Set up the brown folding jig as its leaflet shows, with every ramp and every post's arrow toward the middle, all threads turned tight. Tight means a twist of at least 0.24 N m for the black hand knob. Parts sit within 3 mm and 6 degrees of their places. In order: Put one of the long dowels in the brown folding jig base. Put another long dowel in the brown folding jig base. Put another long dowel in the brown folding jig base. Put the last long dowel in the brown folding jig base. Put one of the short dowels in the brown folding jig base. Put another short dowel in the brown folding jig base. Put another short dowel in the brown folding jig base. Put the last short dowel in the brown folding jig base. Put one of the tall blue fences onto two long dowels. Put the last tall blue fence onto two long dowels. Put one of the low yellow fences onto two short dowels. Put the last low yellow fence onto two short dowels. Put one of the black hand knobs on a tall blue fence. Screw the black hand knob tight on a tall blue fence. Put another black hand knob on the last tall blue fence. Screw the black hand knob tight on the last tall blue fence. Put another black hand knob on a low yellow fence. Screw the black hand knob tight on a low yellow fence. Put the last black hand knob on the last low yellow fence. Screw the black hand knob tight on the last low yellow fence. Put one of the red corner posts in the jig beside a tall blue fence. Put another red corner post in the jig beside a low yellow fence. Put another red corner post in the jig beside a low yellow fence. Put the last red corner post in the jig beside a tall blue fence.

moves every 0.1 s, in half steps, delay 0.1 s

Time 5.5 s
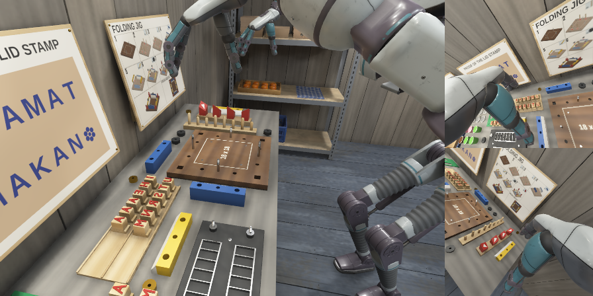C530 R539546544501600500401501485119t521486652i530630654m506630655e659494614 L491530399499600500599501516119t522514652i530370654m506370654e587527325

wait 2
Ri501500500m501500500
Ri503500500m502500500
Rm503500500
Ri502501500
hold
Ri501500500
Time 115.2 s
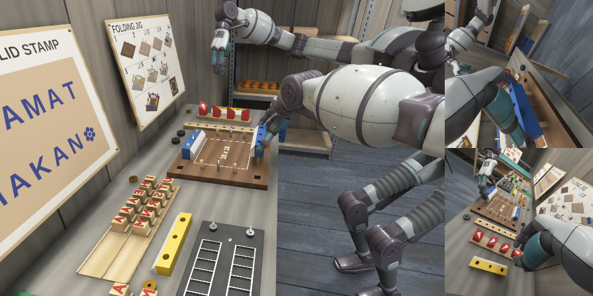C530 R499567544501600500465500406019t521538653i534578655m509578654e601549609 L534594437451586512479502402119t522526645i530360647m507360649e605534307

L502530500e496506504
L500538500
L500536500
L500532500
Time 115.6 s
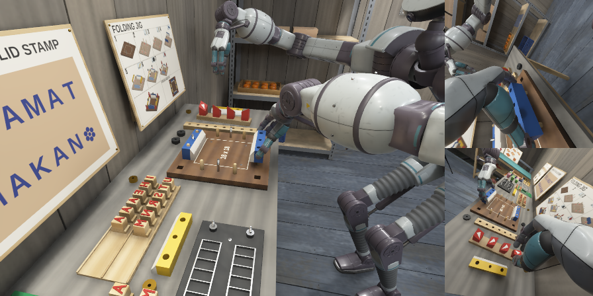C530 R499567544501600500465500406019t521538653i534578655m509578654e601549609 L534600437451586512479502402119t522526645i530360647m507360649e604535307

L500522500
L502512500t498496501i498517506
hold
hold
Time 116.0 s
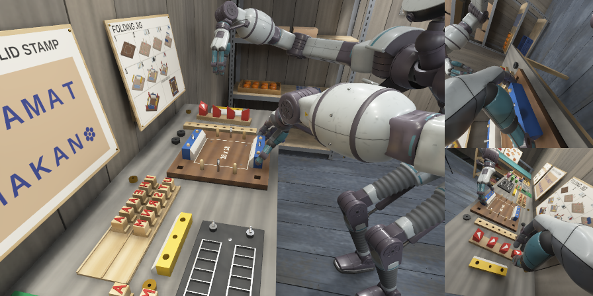C530 R499567544501600500465500406019t521538653i534578655m509578654e601549609 L534605437451586512479502402119t522526645i530359647m506360649e604538307

hold
Rt500497500i500505500
Rt500479503i501525500m500514501
Rt498452499i500555492m500543498
Rt499437487i499568480m498564487
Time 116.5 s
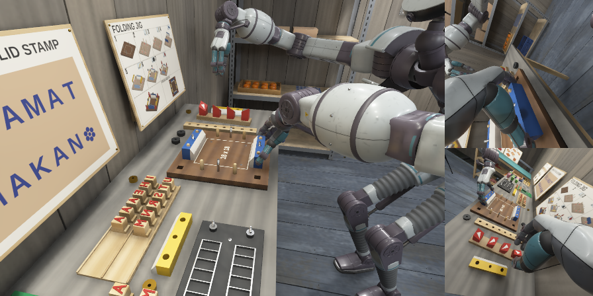C530 R499567544501600500465500406047t521525656i535595655m509588655e601549609 L534605437451586512479502402119t522526645i530359648m506360649e604538307

Rt501441474i496547481m496561478
Rt500465479i495522487m497535482
Rt501484488i497511492
Ri499507494m500507495
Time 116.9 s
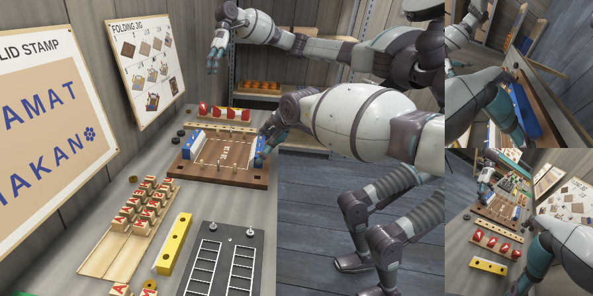C530 R499567544501600500465500406119t520461637i530654635m506655635e601549609 L534605437451586512479502402119t522526645i530359648m506360649e604538307

Rt501498497
Rt500499498
Rt500499498
Rt500506505i500497503m500496503 L500500500t499498502i499510504m501506502
Rt500505504i500495505m500494505 Lt500499500i500501500m500501500
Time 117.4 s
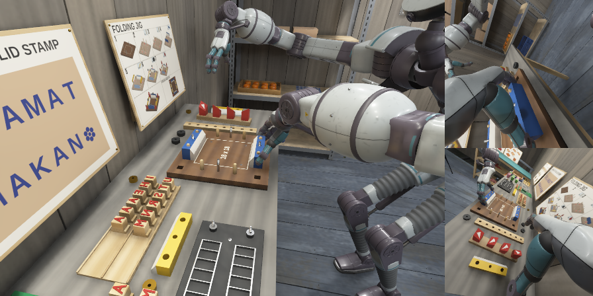C530 R499567544501600500465500406119t521456630i530660630m506660632e601549609 L534605437451586512479502402119t523526645i530359648m506360649e604538307

Rt500505503i500495505m500495505 Lt499500500i500499500m500499500
Rt500503504i500495505m500496505 Li500499499m500499499
Rt500504505i500495505m500496505 Lt501501499m500500499
Ri500499500m500499500 Lt501502498i500500499m500500498
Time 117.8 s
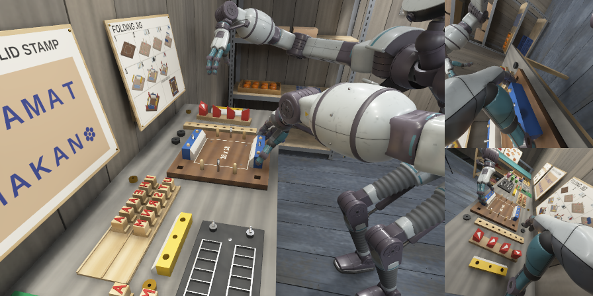C530 R499567544501600500465500406119t521462637i530653637m506654638e601549609 L534605437451586512479501402119t522527644i531357646m506358649e604538307

Rt500502500i500497501m500498500 Lt501505496i499496497m500496496
Rt500499499i500499501m500499501 Lt498510494i499491492m500492492
Rt501500500i500501500m499500500 Lt496510493m500491493
Rt500502501i500499500m500499500 Lt497506495i500496496m500495496
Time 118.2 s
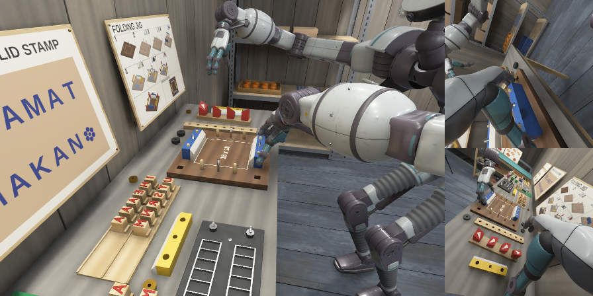C530 R499567544501600500465500406119t521464638i530651639m506652640e601549609 L534605437451586512479502402119t522535640i530351641m506352642e604538307

Rt500503503i500498501m500498501 Lt500499500i501500500
Rt500503502m500498501 Li500501501
R502508500500510500500 L500490500m500500501
R506528500500534500500 L500468498t500500501
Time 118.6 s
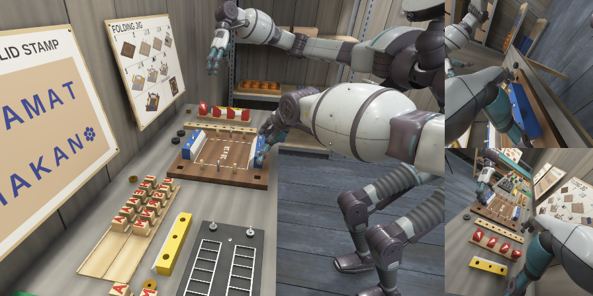C530 R498567544501600500464500407119t522467641i530649639m506650640e601549609 L534605437451586512479502402119t521536638i530349639m506349640e604538307

R508540500500556500500t500497498i500502499m500501500 L500448484500498498500e516474490
R510542500500566500500t500499500i500499500m500501500 L500440456502492496500t500499501e538476474
R510538500498570502500t500501501m500500501 L498442428506484492500e558484462
R510538498498572502500i500498501m500499500 L498454410508478488500e570490456
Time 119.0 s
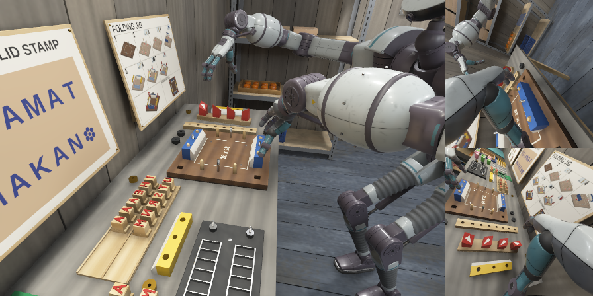C530 R500576544502600500429501429119t522466640i530649639m506651640e610548614 L534594430452587511483503402119t521535639i530349639m506349641e608534305

R508534496500572502500t500498499i500502500m500501500 L495456404508474488500
R508538498500572500500i500502500m500501500 L496464404506472484500
R506540500500572500500m500501500 L494464406506470482500e566492466
R508544500502572502500 L495464406506468482500e562490472
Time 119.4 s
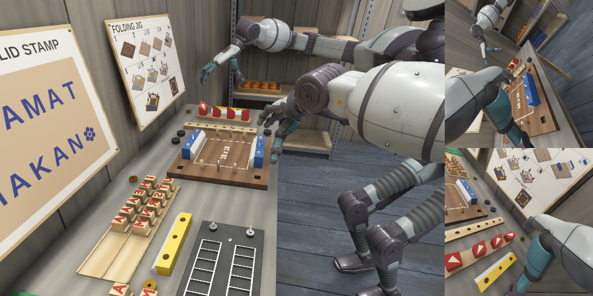C530 R502583544502600499403501477119t522466640i530650639m506651641e618548617 L533585409460591508503510401119t521535639i530349639m506349641e624533295

R510552500502564502500 L494462404506468480500e558494476
R512564498502544502500 L494462402506468480500e554492480
R514574500502524500500 L494464404504466478500e548486484
R514572500502510500500 L496464406502468478500
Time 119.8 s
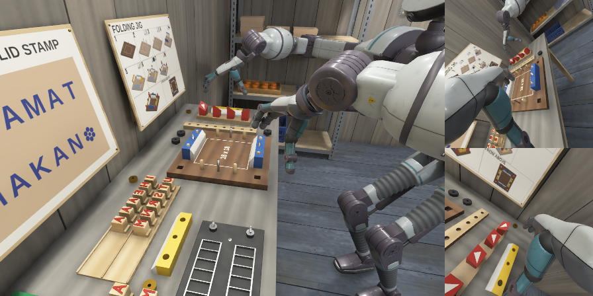C530 R504595544500600500401500517119t522465640i530650640m506651641e617550617 L533577388472596505529513405119t521535639i530349639m506349641e637532289

R512562500 L494462406500470478500
R508544500 L494462404500472478500
R504526500 L494464404500474480500e522486496
L494468404498476482500e516486498
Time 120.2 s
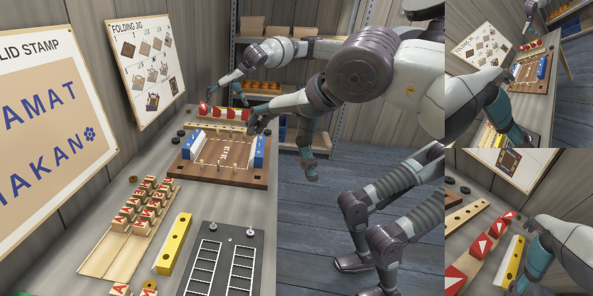C530 R506607544500600500402500520119t522465640i530650640m506651641e618552617 L532568367488599502551508414119t521535640i530349639m506349641e645530287

L496472412498482484500e514488498
L496480426498486488500
L496492442498490492500
L498508464498494494500
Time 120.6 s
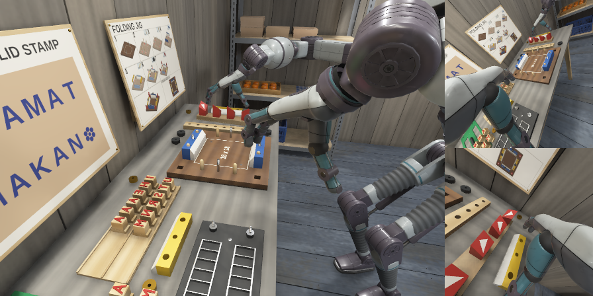C530 R507608544500600500402500519119t522465640i530650640m506651641e618552617 L532563349498600501562502422119t521535640i530349639m506349641e649528286

L498514482
L498508494
hold
hold
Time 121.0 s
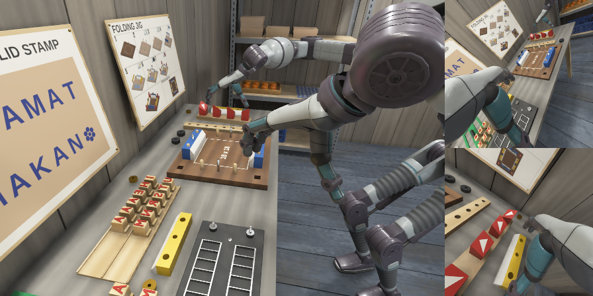C530 R506608544500600500402500519119t522465640i530650640m506651641e618552617 L531565345500600501564500423119t521535640i530349639m506349641e650529286

R502518500
R502534500
R500536500
R498526500500502500500 L500500500
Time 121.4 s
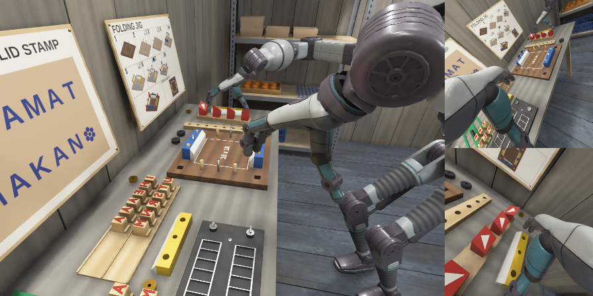C530 R507612544500600501402500519119t522465640i530650640m506651641e618552617 L532565345500600500564500423119t521535640i530349639m506349641e650529286

R500514500
hold
hold
Rt500502501i500498502m500498502
Rt500506502i500495504m500494504
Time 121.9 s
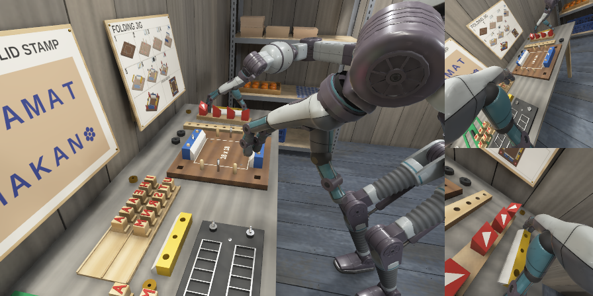C530 R507615544500600501402500520119t522465640i530650640m506651641e618553617 L532565345500600500564500423119t521535640i530349639m506349641e650529286

Rt500505502i500494504m500494504
Rt500503501i500494504m500494504
Rt500495497i500495504m500495504
Ri500501499m500495503
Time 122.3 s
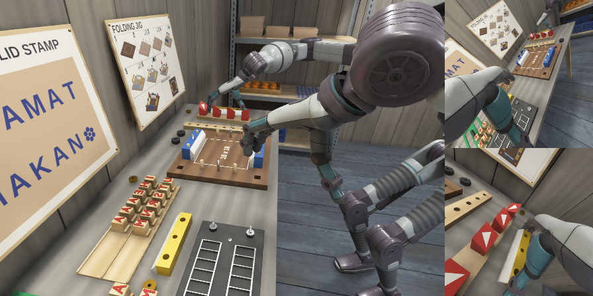C530 R507615544500600501402500520119t522470642i530645644m506645645e618553617 L532565345500600500564500423119t521535640i530349639m506349641e650529286

Rm500495504
Ri500502498m500495503
Rt500504503i500495503m500499500
Rt500509506i500490505m500498499
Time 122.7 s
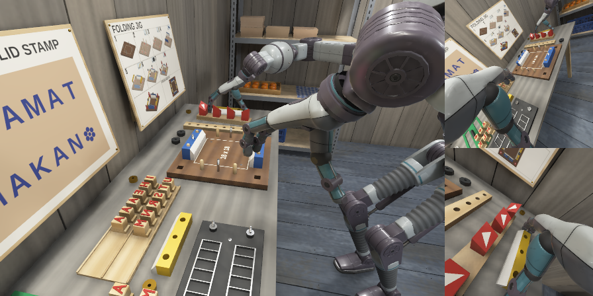C530 R507615544500600501402500520119t522464638i530645643m506639650e618553617 L532565345500600500564500423119t521535640i530349639m506349641e650529286

R500496500t500513506i500488505m500497499
R500474500t500509504m500495500
R500446498t500511505i500490505m500491503
R502420490i500489505m500490504e492480498
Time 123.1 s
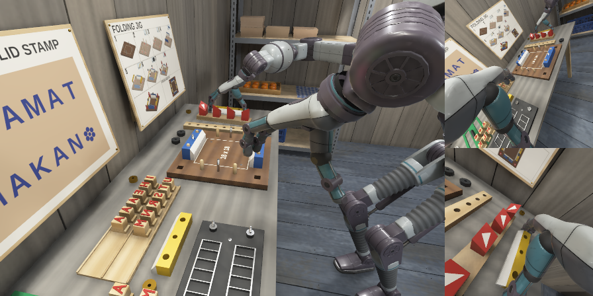C530 R507613544500600501402500520119t522472643i530638647m506638648e618553617 L531565345500600500564500423119t521535640i530349639m506349641e650529286

R502406480t500511504i500492504m500495503e486482496
R502404462t500510502i500494502m500497502
R502420446t500494498i500508498m500504501
R500454458t500495500i500506499m500501502
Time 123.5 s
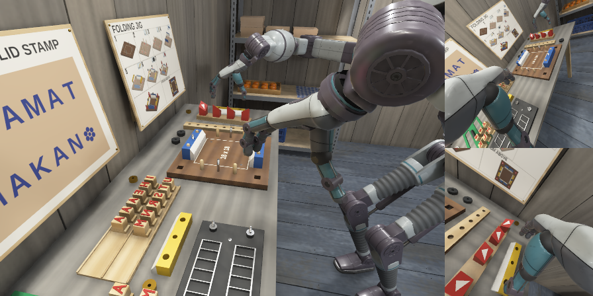C530 R507593539500600500402500520119t522486649i530626653m506629653e615550616 L532565345500600500563500423119t521535640i530349639m506349641e650528286

Rt500497501i500501501m500499501
Rt500503502i500498502m500496501
R502500502t500504503i500497502m500496501
Rt500504502i500496501m500495500
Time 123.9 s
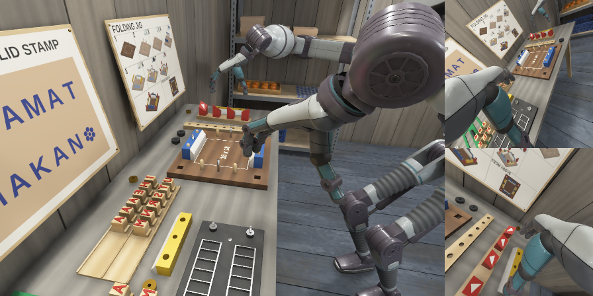C530 R507588534500600501402500520119t522482649i530631653m506629654e610550614 L531565345500600500563500423119t521535640i530349639m506349641e650528286

Rt500505502i500495501m500495500
Rt500506502i500496501m500496500
Ri500495500m500495500
Rt500506501i500494500m500495500
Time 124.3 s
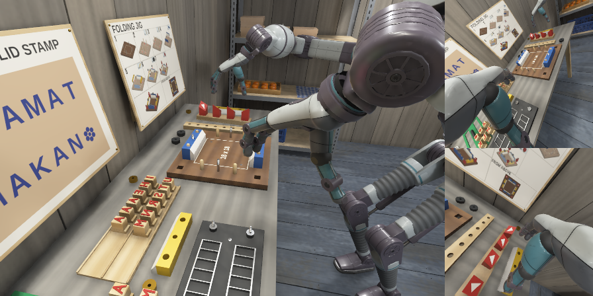C530 R507588534500600501402500520117t522487652i530625654m506623655e610550614 L532565345500600500564500423119t521535640i530349639m506349641e650528286

Rt500508501m500495500
Ri500495500m500495500
Rt500505500i500495500m500495500
Rt500504500i500495500m500495500
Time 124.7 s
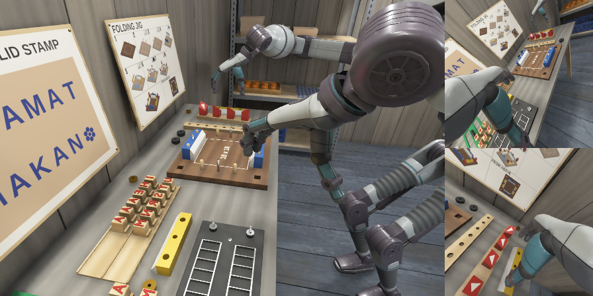C530 R507588534500600501402500520101t522496653i529618655m506617655e610550614 L532565345500600500564500423119t521535640i530349639m506349641e650528286

Rt500504500i500495500m500495500
Rt500505500i500495500m500495500
Ri500495500m500495500
Rt499504500i500495500m500495500
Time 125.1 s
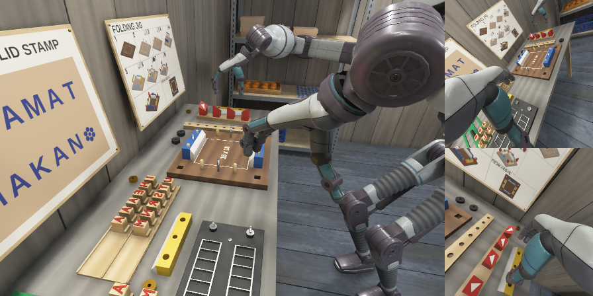C530 R507588534500600501402500520089t522501653i529611655m506610655e610550614 L532565345500600500564500423119t521535640i530349639m506349641e650528286

Rt499504500i500495500m500495500
Rt500504500i500495500m500495500
Rt500504500i501495500m500495500
Rt500504500i501495500m500495500
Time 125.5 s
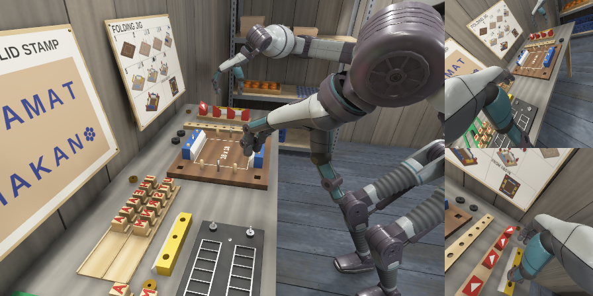C530 R507588534500600501402500520078t521506653i529605654m506604655e610550614 L532565345500600500564500423119t521535640i530349639m506349641e650528286

Rt500504500i500495500m500495500
Rt500504500i500495500m500495500
Rt500504500i500495500m500495500
Rt500505500i500495500m499495500
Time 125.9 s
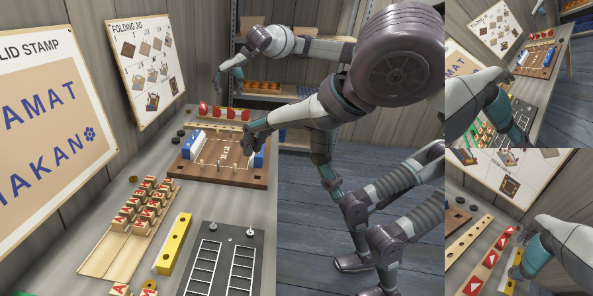C530 R507588534500600501402500520067t521511653i530598655m506597655e610550614 L532565345500600500564500423119t521535640i530349639m506349641e650528286

Rt500505500i500495500m499495500
Rt500505500i500495500m500495500
Rt500505500i500495500m500495500
Rt500505500i500495500m500495500
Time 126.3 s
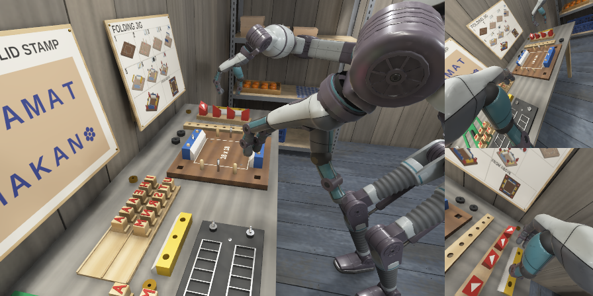C530 R507588534500600501402500520054t521517653i530592655m506591655e610550614 L532565345500600500564500423119t521535640i530349639m506349641e650528286

Rt500505500i500495500m500495500
Rt500505500i500495500m500495500
Rt500505500i500495500m500495500
Rt500505500i500495500m500495500
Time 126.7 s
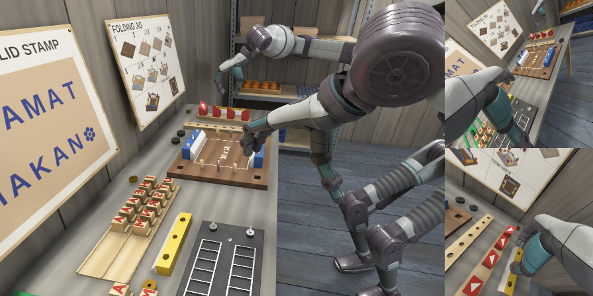C530 R507588534500600501402500520042t521523653i530585655m506584655e610550614 L532565345500600500564500423119t521535640i530349639m506349641e650528286

Rt500506500i500495500m500495500
Rt500506500i500495500m500495500
Rt500506500i500495500m500495500
Rt500506500i500495500m500494500
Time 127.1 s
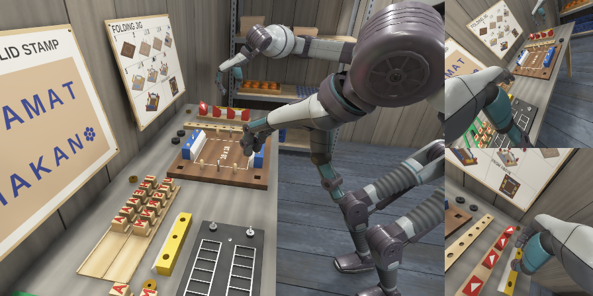C530 R507588534500600501402500520029t522530653i530579655m506578655e610550614 L532565345500600500564500423119t521535640i530349639m506349641e650528286

Rt500506500i500495500m500494500
Rt500506500i500495500m500494500
Rt500506500i500495500m500494500
Rt500506500i500495500m500494500
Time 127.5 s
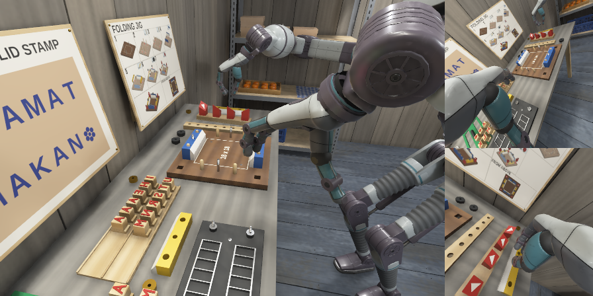C530 R507588534500600501402500520014t522537654i530573655m506570655e610550614 L532565345500600500564500423119t521535640i530349639m506349641e650528286

Rt500506500i500494500
Ri500498500m500504500
R500514506t500498500i500507500m500510500
R502532514t499493500i500513500m500513500
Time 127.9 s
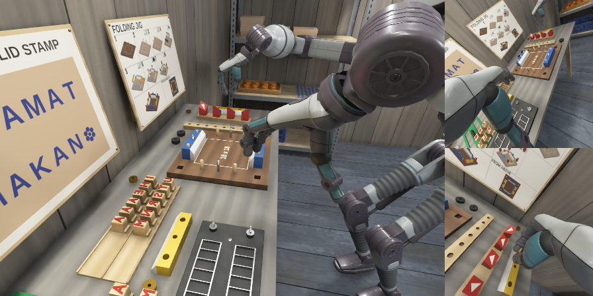C530 R507588534500600501402500520002t522544654i530567655m506566655e610550614 L532565345500600500564500423119t521535640i530349639m506349641e650528286

R506550524t499490500i500513500m500512500
R508564532t500489500i500512500m500511500
R508564532t500489500i500511500m500511500
R506554526t500489500i500511500m500511500
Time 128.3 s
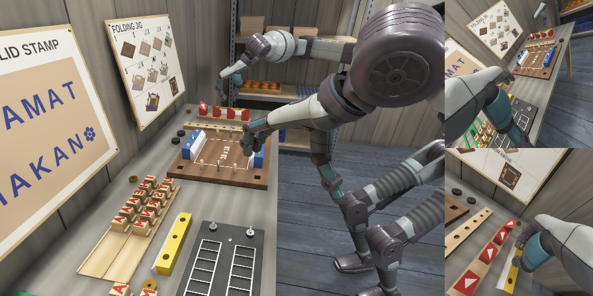C530 R508598539501600501402500520028t521534654i530582655m506582655e615551616 L532565345500600500563500423119t521535640i530349639m506349641e650528286

R504540518t500489500i500511500m500511500
R502528514t500489500i500510500m500510500
R502516508t500489500i500510500m500510500
Rt500489500i500511500m500510500
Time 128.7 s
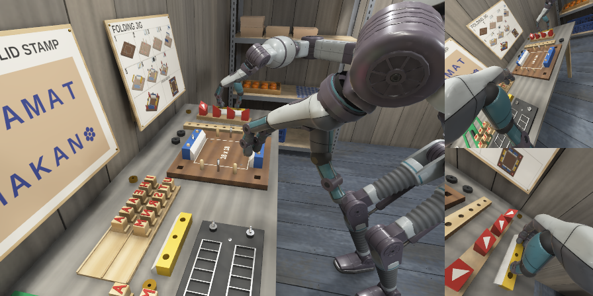C530 R509607543500600501402500520056t521520654i530596655m506596655e619551618 L532565345500600500564500423119t521535640i530349639m506349641e650528286

Rt500489500i500512500m500513500
Rt500489500i500512500m500516500
Rt500489500i500510500m500518499
Rt501488499i500510499m500518498
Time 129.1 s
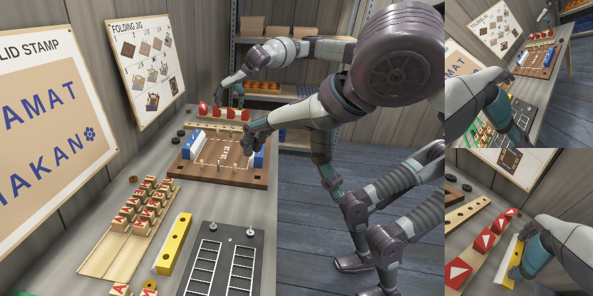C530 R509608544500600501402500520084t521507654i530611655m506611655e620551618 L532565345500600500564500423119t521535640i530349639m506349641e650528286

Rt501489499i500510499m501517498
Rt500489499i500510500m500509500
Rt500490498i500510499
Rt500490497i500509497m500503499
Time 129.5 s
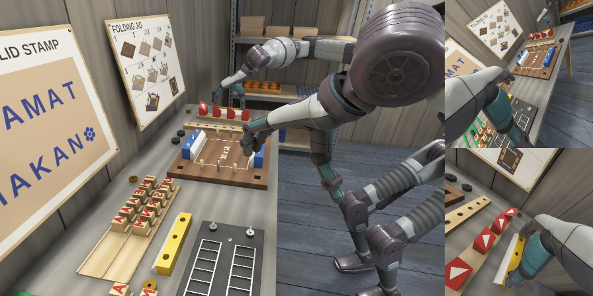C530 R509608544500600501402500520117t521491653i530625654m506632653e620551618 L532565345500600500564500423119t521535640i530349639m506349641e650528286

Rt500490495i500509495m500506496
Rt500489494i500510494m500509495
Rt500489493i500511493m500510494
Rt499489493i500511492m500510492
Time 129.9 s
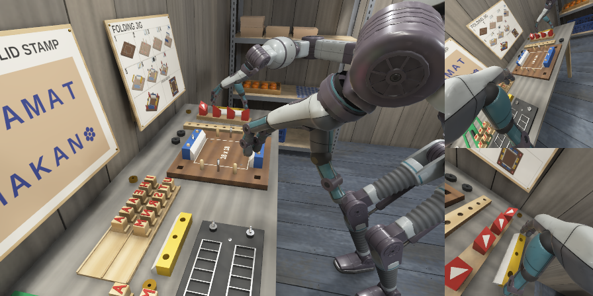C530 R509608544500600501402500520119t521479648i530637649m506638650e620551618 L532565345500600500563500423119t521535640i530349639m506349641e650528286

Rt500490494i500510493m500509493
Ri500506495m500506495
hold
hold
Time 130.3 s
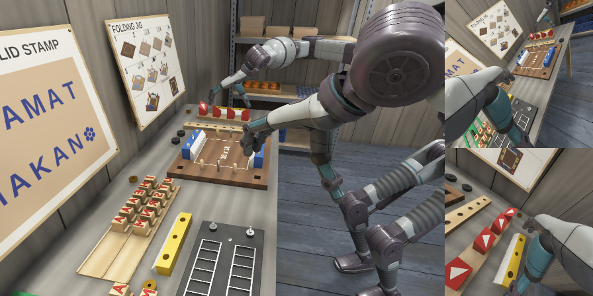C530 R509608544500600501402500520119t521466640i530650640m506650641e620551618 L532565345500600500564500423119t521535640i530349639m506349641e650528286

R498518500
R498534498500502502500
R498536498
R500524500
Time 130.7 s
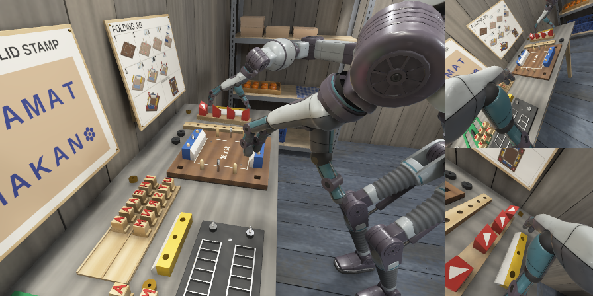C530 R509612543500600501402500521119t521465640i530650640m506651640e620552618 L532565345500600500564500423119t521535640i530349639m506349641e650528286

R502514500
R502504500
hold
hold
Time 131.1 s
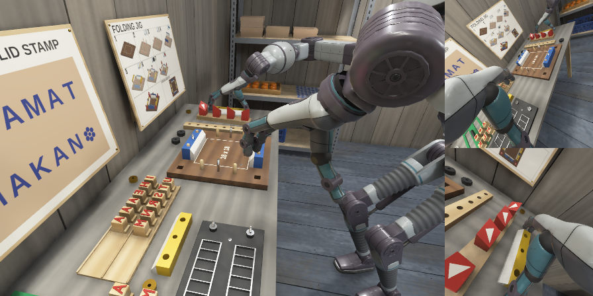C530 R509615543499600501402499521119t521465640i530650640m506651640e620553618 L532565345500600500564500423119t521535640i530349639m506349641e650528286

Rt500502501i500499501m500498501
Rt500506503i500495504m500495504
Rt500505502
Ri500495504m500496504
Rt500495498i500495504m500495504
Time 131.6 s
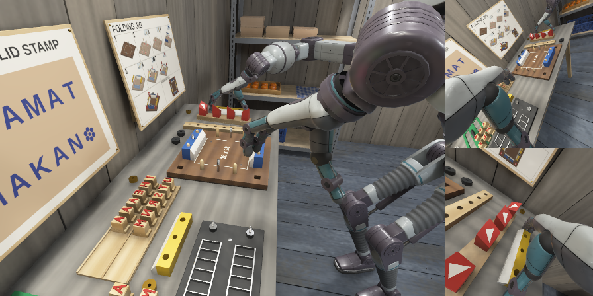C530 R509615543499600501402499521119t521469642i530646643m506646644e620553618 L532565345500600500564500423119t521535640i530349639m506349641e650528286

Rt500494497i500495504m500495504
Ri500501499m500494504
Rm500494504
R500500500m500494503
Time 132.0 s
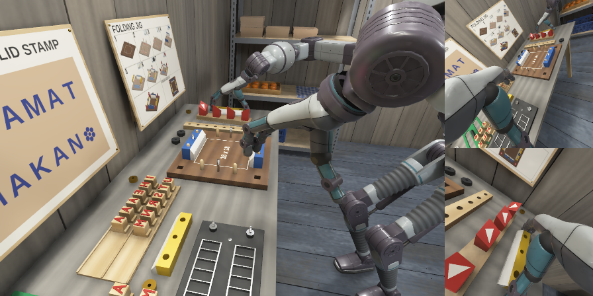C530 R509615543499600501402499521119t521464639i530643645m506640649e620553618 L532565345500600500564500423119t521535640i530349639m506349641e650528286

Rt500503502i500495503m500499500
Rt500509505i499491505m500499499
Rt500513506i499488505m500496499
Rt500511505i500491503m500493501
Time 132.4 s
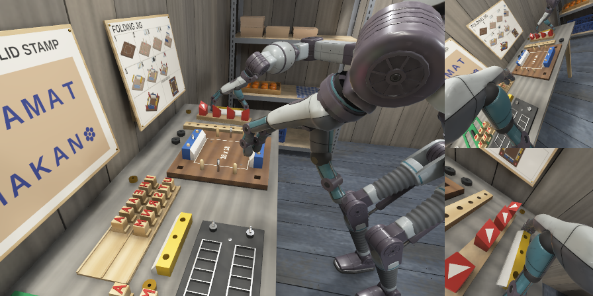C530 R509615543499600501402499521119t522469642i530639647m506638650e620553618 L532565345500600500563500423119t521535640i530349639m506349641e650528286

Rt500513505i500487505m500489503
Rt499510504m500488504
Rt498509503i500485506
Rt497508503m500487503
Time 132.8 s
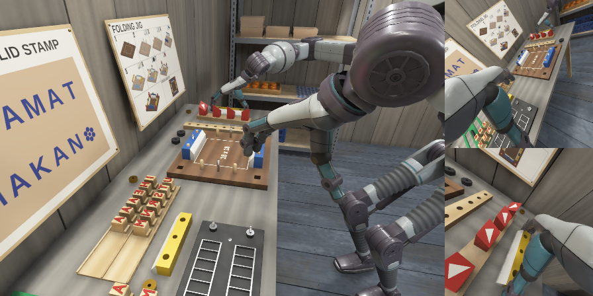C530 R509615543499600501402499521119t523473644i530640648m506638651e620553618 L532565345500600500564500423119t521535640i530349639m506349641e650528286

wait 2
R500498500t496508502
R500476500
R500448498
R500418490
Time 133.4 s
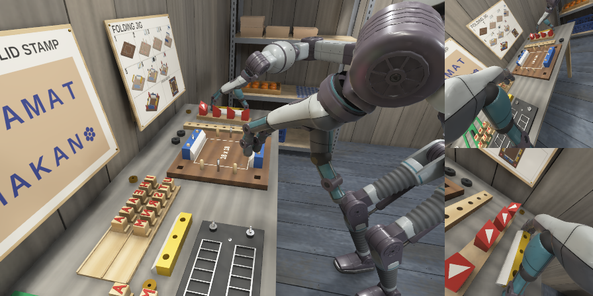C530 R509613543499600501402499521119t523473644i530640648m506638651e620552618 L531565345500600500564500423119t521535640i530349639m506349641e650528286

R500404480t496506502i500486505e482488494
R500402462e464488486
R500416442t496505501i500484505
R500444418
